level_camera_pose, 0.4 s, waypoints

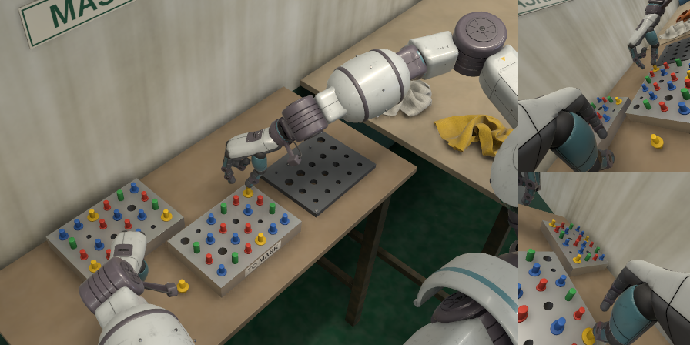R -28 1122 1055, -13 99 2, -97 -13 19, 10, tips 21 36 153, 23 80 156, 9 55 92. L -236 1087 752, -3 97 23, 13 23 -96, 11, tips 21 -36 153, 23 -80 155, 9 -54 93. Base. Camera 2031, 1 72 69, 100 -1 0
R493780514487599502403487519010t500500500i500500500m500500500 L441772438497597523513523404011t500500500i500500500m500500500 B500500500

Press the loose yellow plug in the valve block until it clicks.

R493786514487599502403487519011i500500499m500500501
